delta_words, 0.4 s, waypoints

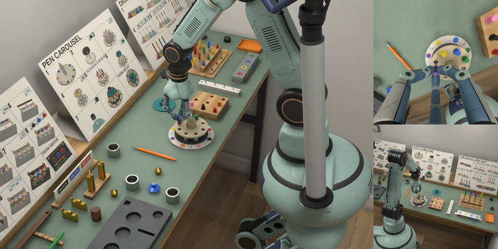R -26 1088 1449, 0 100 0, 100 0 9, 7, tips 0 -11 146, 10 6 146, -10 6 146. Base. Camera 1187, 0 61 79, 100 0 0

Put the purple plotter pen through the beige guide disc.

R down 7 close 7t500506497i493496496m506496496 B500500500
